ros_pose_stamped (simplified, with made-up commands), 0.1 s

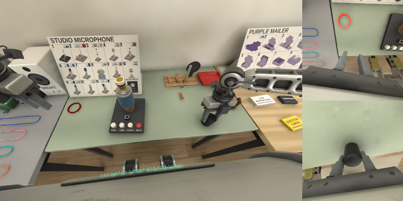R 281 -300 44, -26 0 -96, 0 -100 0, 48. L 330 340 191, 0 0 -100, -26 -97 0, 32. Base. Head -6 55. Camera 112 -8 476, 57 -6 -82, -10 -99 0
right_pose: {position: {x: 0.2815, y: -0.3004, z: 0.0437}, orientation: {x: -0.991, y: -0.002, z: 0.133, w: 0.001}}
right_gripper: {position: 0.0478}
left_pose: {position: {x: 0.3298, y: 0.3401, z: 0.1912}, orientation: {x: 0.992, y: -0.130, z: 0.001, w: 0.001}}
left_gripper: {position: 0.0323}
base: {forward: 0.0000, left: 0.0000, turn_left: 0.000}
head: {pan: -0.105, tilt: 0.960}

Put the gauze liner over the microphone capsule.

right_pose: {position: {x: 0.2860, y: -0.2860, z: 0.0820}, orientation: {x: -0.991, y: 0.002, z: 0.132, w: 0.002}}
right_gripper: {position: 0.0378}
